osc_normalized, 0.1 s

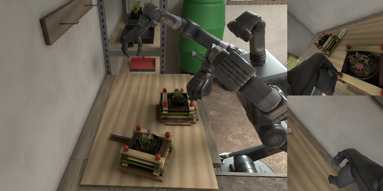R 662 -137 255, 0 0 -100, 97 26 0, 35, tips 15 22 125, 24 72 126, 6 72 126, -10 40 66, -22 39 59. L 384 101 130, 1 -1 -100, -71 -71 -1, 0, tips 21 -45 80, 17 -46 124, 6 -44 74, -10 -40 66, -22 -39 60. Base. Camera 564 981 709, 4 -85 -53, -100 -3 -2

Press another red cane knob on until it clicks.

[-0.001, 0.002, 0.001, 0.000, 0.000, 0.000, 0.27, 0.000, 0.000, 0.000, 0.000, 0.000, 0.000, 0.000, 0.000, 0.000, 0.000, 0.000, 0.000, 0.000, 0.000, 0.000, -0.002, 0.001, -0.019, 0.000, 0.000, 0.000, 1.00, 0.000, 0.000, 0.000, 0.004, -0.008, 0.002, 0.000, 0.000, 0.000, 0.000, 0.000, 0.000, 0.000, 0.000, 0.000, 0.000, 0.000, 0.000]
